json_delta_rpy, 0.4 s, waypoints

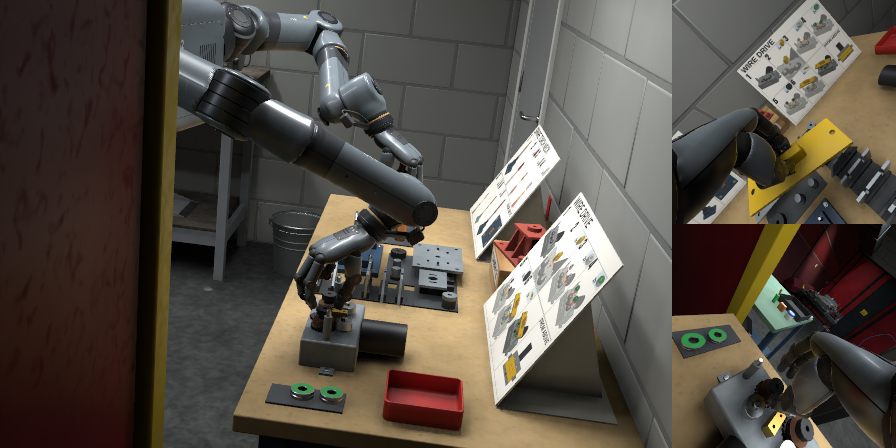R 499 -193 951, -10 -7 -99, -80 -59 12, 33, tips 17 22 124, 26 71 124, 6 72 125, -13 40 67. L 507 192 1045, 0 -1 -100, -100 5 -1, 7, tips 17 -34 123, 24 -58 125, 6 -57 124, -14 -43 56. Base. Camera 928 -1528 1534, -29 91 -30, 94 33 10

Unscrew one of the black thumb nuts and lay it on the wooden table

{"right": {"position": {"x": 2.4, "y": -3.5, "z": -4.1}, "rotation": {"roll": 0.1, "pitch": -0.1, "yaw": -51.9}, "grip": 0.33, "thumb": {"thumb_x": 0.1, "thumb_y": 0.0, "thumb_z": 0.0}, "index": {"index_x": -0.4, "index_y": 0.2, "index_z": 0.0}, "middle": {"middle_x": 0.0, "middle_y": 0.2, "middle_z": 0.1}, "ring": {"ring_x": 0.0, "ring_y": 0.0, "ring_z": 0.1}}, "left": {"position": {"x": -0.3, "y": -0.8, "z": -0.1}, "grip": 0.00, "thumb": {"thumb_x": 5.0, "thumb_y": -38.0, "thumb_z": -21.0}, "index": {"index_x": -2.0, "index_y": 26.0, "index_z": -13.0}, "middle": {"middle_x": 0.0, "middle_y": 20.4, "middle_z": -11.3}, "ring": {"ring_x": 0.2, "ring_y": -0.1, "ring_z": 0.0}}}
